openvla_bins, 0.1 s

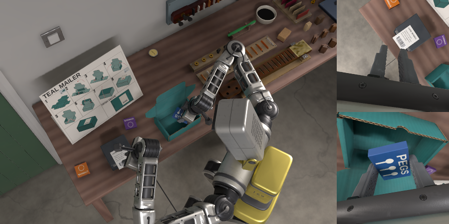R 66 13 1693, -37 24 90, -44 80 -40, 54. L -157 175 1400, -46 27 85, 29 -86 43, 20. Base. Camera 1638, 1 -44 -90

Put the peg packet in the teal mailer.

128 128 128 128 128 128 119 128 128 128 128 128 128 47 128 128 128
